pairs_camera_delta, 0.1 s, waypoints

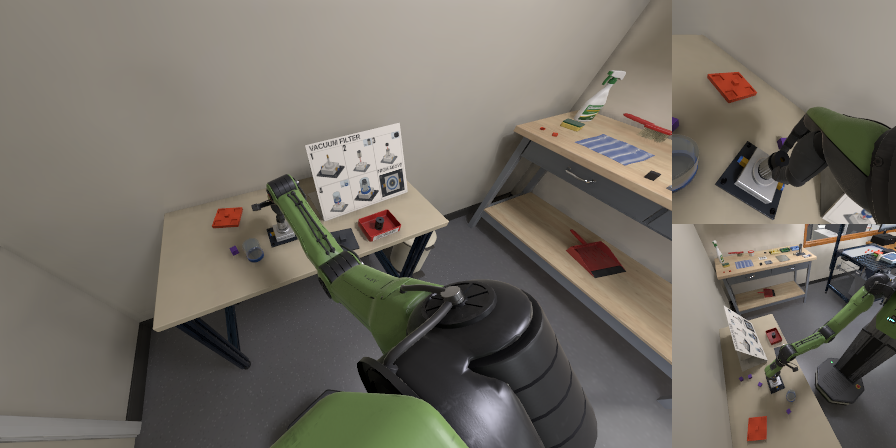R -202 -29 824, 0 67 74, -42 -67 60, 12, tips 14 27 125, 15 65 126, 6 44 70, -10 41 62. Head -38 48. Camera 1544, 0 -67 -74

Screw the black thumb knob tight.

position x=+0 y=+0 z=-1 rotation rx=+0.0 ry=+0.2 rz=-0.1 grip=+5 thumb thumb_x=+0 thumb_y=-3 thumb_z=+0 index index_x=+0 index_y=+4 index_z=+0 middle middle_x=+0 middle_y=+0 middle_z=+0 ring ring_x=+0 ring_y=+0 ring_z=+0 | head pan=+0.2 tilt=+0.0
